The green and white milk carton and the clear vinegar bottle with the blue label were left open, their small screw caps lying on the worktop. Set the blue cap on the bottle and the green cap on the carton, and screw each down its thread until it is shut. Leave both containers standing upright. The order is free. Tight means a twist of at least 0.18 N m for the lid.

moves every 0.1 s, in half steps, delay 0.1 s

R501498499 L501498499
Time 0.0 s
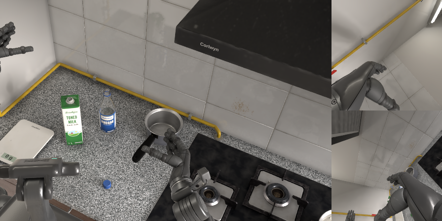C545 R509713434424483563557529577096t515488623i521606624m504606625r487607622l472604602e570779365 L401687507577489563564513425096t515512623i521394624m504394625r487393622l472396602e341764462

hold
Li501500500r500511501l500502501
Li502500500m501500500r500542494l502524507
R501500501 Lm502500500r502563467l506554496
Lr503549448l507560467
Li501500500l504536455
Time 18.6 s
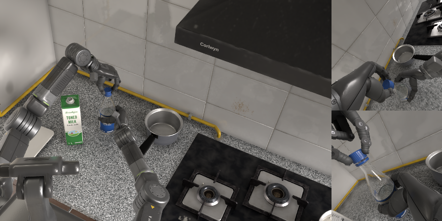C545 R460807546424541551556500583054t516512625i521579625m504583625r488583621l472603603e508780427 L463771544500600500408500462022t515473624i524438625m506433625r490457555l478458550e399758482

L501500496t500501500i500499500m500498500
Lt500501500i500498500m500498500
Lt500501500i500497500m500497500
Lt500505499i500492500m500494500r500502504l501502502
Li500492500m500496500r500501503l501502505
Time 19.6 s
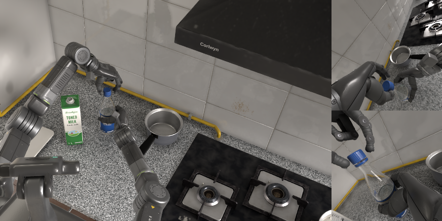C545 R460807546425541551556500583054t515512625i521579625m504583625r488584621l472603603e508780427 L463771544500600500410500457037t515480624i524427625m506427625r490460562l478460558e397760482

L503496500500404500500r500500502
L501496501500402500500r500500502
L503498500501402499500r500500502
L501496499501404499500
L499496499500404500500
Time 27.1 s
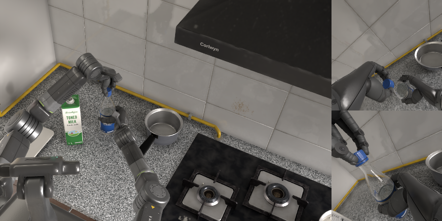C545 R460807546425541551556500583054t516512625i520579625m504582625r487583621l472603603e508780427 L463772545499600500455500411022t516471624i523436625m506433625r490458556l478458551e397762482

L501496496500552500500
L500496497501552499500
Rt500532493i501481497m500492499 L501498496501552499500
L501498496501552499500
L501498496500552500500
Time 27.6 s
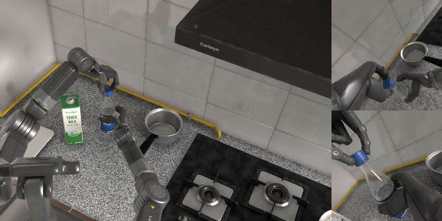C545 R460807546425541552557500582054t516512625i521579625m504582625r487583621l472603603e508780427 L463772545500600500422500438022t518472624i523436625m506434625r490457556l478458551e396761482

L501498496500552500500t497467486i498515495
L501498496500552500500
L501498496500550500500
L501498496500536500500t493468486
L501498496501518499500
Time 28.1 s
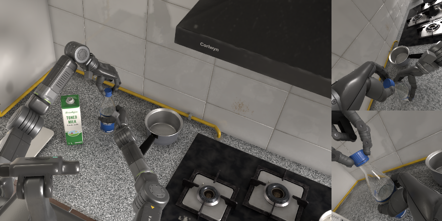C545 R460807547425541552557500582054t516512625i521579625m504582625r487583621l472603603e508780427 L463772545500600500403500475021t523471624i523435625m506435624r490457556l478458551e402755482

Lt490468487i499517494m500514494
hold
Lt489469486
Rt499532493
hold
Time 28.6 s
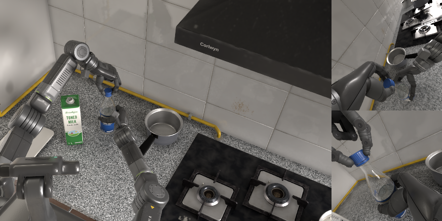C545 R460807547425541552557500582054t516512625i521579625m504582625r487583621l472603603e508780427 L463772545500600500402500479021t522471624i525435625m506435625r490457556l478458551e402755482

Lt489469486i497515494
hold
Lt488469487i497515495
L500498494
hold
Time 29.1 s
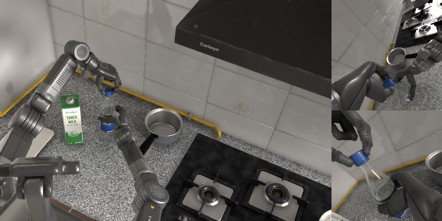C545 R460807547425541552557500582054t516512625i521579625m504582625r487583621l472603603e508780427 L463772545500600500402500479021t520471624i523435625m506434625r490457556l478458551e402755482

L501498496
Lt496481494i499509497m500510496
Lt499497499i500502499m500502499
Rt498532493 Lt500501500i500499500m500499500
Li500499500m500498500
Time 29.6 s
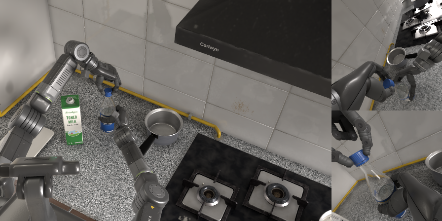C545 R460807547425541552557500582054t516512625i521579625m504582625r487583621l472603603e508780427 L463772545500600500402500479023t521473624i524434625m505434625r490457556l478458551e402755482

L501498496t498501500i500498500m500497500
Lt498502500i500497500m500497500
Lt497508500i500492500m500493500r500502502l500501502
Lt495508500i500494500m501495500r500501504l500501503
Lt494507500r500503505l501502505
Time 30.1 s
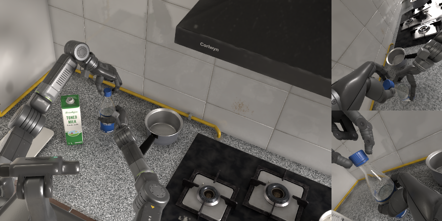C545 R460807546425541551556500583054t515512625i521579625m504582625r487583621l472603603e508780427 L463772544500600500402500479036t519479624i524428625m505427625r490458557l478459552e402755482

Lt497502500r500501506l501501503
Rt499519497i499489498m500495499r501497500 L501492496t499499500i500499500l500500503
Rt500503500i500498500m500499500r500499500 L500482494501500501500t500498500r500499503l500500502
Rt500499500i500501500m500501500r500501500 L494466492504500501500t500504500i500494500m500495500r500500502
Rt500499500i500502500m500502500r500502500 L483450489510502498500t500510500i500489500m500489500r500500502l500500501
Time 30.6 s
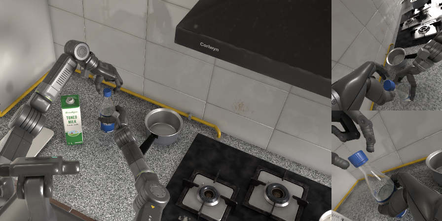C545 R460807546425541551556500583056t515510625i521580625m504583625r487584621l472603603e508780427 L463771544500600501402500480041t515482624i524425625m506426625r490459564l478460558e402754482

Rt500499500i500502500m500502500r500503500 L468438484517502494500t500515500i500485500m500485500e453498503
Rt500499500i500502500m500503500r500503500 L453434478525502491500t500517500i500484500m500483500r500500501l501500501e426514500
R503492491t500493500i500507500m500507500r500507500 L438442472531502490500t500515500i500488500m500486500
R508484486t500489500i500512500m500512500r500511500l500501500 L428456466531502490500t500509500i500492500m500491500
R519470477t500486500i500515500m500515500r500514500e546492494 L424480462527500498500i500496500l500501501
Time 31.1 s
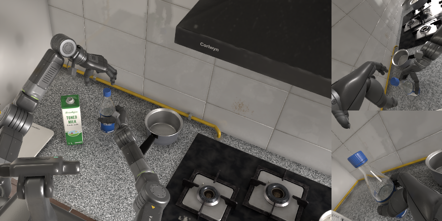C545 R460806546425541551556500583068t515505625i521586625m504589625r487591622l472603603e510780427 L452757541506598520402510482086t515504624i524404625m506403625r490460566l479460559e384758482

R533454465t500486498i500516499m500514500r500513500e572484488 L422506460519498506500
R547434456500498503500t500499500i500503500m500503500r500503500 L425528460510498512500
R553418449499494501500t500497500i500503500m500504500r500504500l500502499 L432544461503496517500
R552404447500490503500t500498500i500502500 L442546465499496516500
R543402448500484503500m500502499r500502500 L458536475498496514500
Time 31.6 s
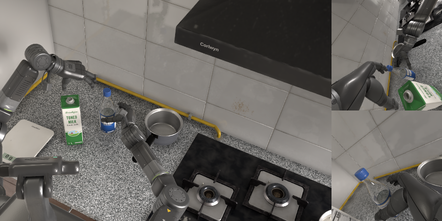C545 R470792537423540550555501584096t515492624i521602625m504604626r487605622l472603603e532773421 L433762533499595532402505481090t515506624i524401625m506401625r490460566l478461560e365766476

R525410450500478506500i500501500m500499500r500499500 L474522484497498509500
R502422448502472510500 L488510492
R478440444505468515500
R454458441508466518500
R441472440509466522500
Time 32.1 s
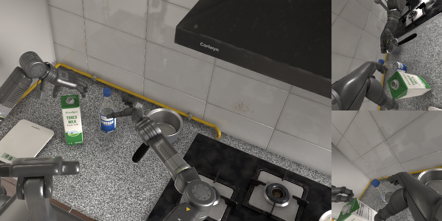C545 R471774524412533534537502593096t515490624i521603625m504604625r487605622l472604602e544759416 L428766530494595530402500480090t515506624i524401625m506401625r490460566l478461560e362767475

R439480443508470521500
R449486452506476517500
R462488465505482513500
R478492477503488508500
R490494485
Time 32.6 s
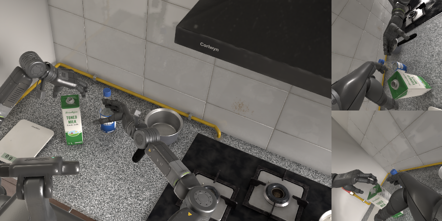C545 R458769513403518516516501599096t515490624i521603625m504604626r487605622l472604602e543770415 L428766530494595530402500480090t515506624i524401625m506401625r490460566l478461560e362767475

R497496492501498501500
hold
R501498499
hold
hold
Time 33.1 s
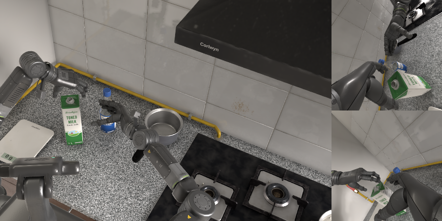C545 R457769512403517514514500599096t515490624i521603625m504604626r487605622l472604602e543771415 L428766530494595530402500480090t515506624i524401625m506401625r490460566l478461560e362767475

hold
Rl500499501
L501500496
L500508497
L500522497
L499538499500498500500
L500548497
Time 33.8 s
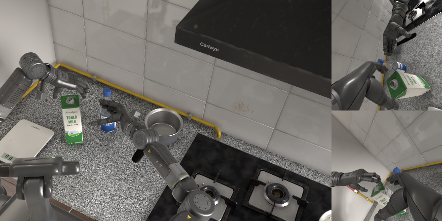C545 R457769512403517514514500599096t515490624i521603625m504604626r487605622l472603603e543771415 L428769530494595530402500480090t515506624i524401625m506401625r490460566l478461560e361769473

L498550496
L500542497
L500530497
L503518497
L501508496
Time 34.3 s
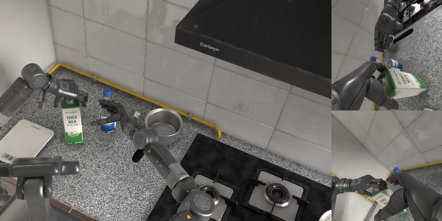C545 R457769512403517514514500599096t515490624i521603625m504604626r487605622l472603603e543771415 L428780530493595530402500479090t515506624i524401625m506401625r490460566l478461560e358774471

hold
hold
Lt500496500i500505500m500505500
Lt500495500i500506500
Lt500496500i500505500m500505500
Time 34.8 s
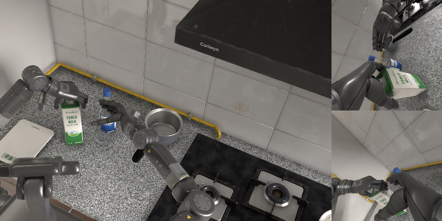C545 R457769512403517514515500599096t515490624i521603625m504604626r487605622l472603603e543771415 L428781530493595530402500479082t515502625i524406625m506404625r490460566l478461560e357774470

Lt500496500i500505500m500505500
Lt500496500i500505500m500505500
Lt500496500i500505500m500505500
Lt500496500i500505500m500505500
Lt500496500i500501500m500505500
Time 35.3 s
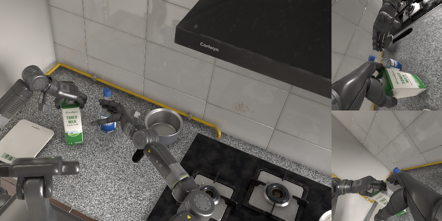C545 R457769512403517514515500599096t515490624i521603625m504604626r487605622l472603603e543771415 L428781530493595530402500479069t515496625i524412625m506412625r490460566l478461560e357774470

Lt500496500m500505500
Lt500496500m500499500
Lt500501500i500501500m500501500
Lt500492500i500506500m500506499r500500499l500500499
Lt501480499i499511500m500512499r500500497l501500497
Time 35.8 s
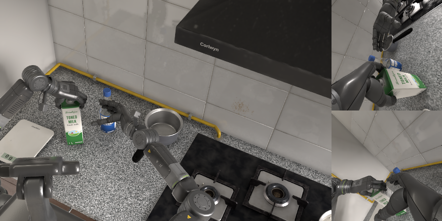C545 R457769512403517514515500599096t515490624i521603625m504604626r487605622l472603603e543771415 L428781530494595530402500479065t515493625i524413625m506413625r490460566l478461559e357774470

Lt502470496i499515499m500515497
Lr500500497l501499497
Lt502471495i499516499m500516497r500500497
Lr500500497l500500498
Lr500500497l500500498
